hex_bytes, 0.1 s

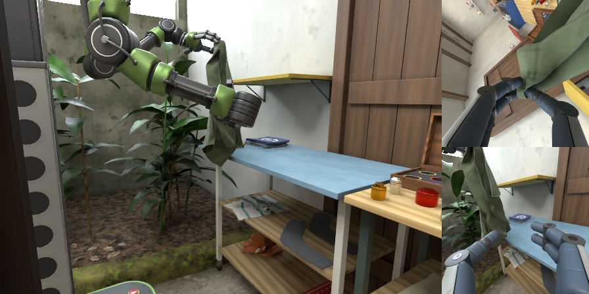R 51 32 903, 27 3 96, 96 0 -27, 51, tips 0 -35 145, 12 34 146, -12 34 147. L -20 -247 1191, 87 2 -49, 34 70 63, 0, tips 0 20 143, 12 4 145, -12 3 145. Base. Camera 1073, 0 18 98, 100 0 0

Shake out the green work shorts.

8047F68088118237F395C8008008008008008008008008007F980180480C82583FFFF800800800800800800800800800800800800
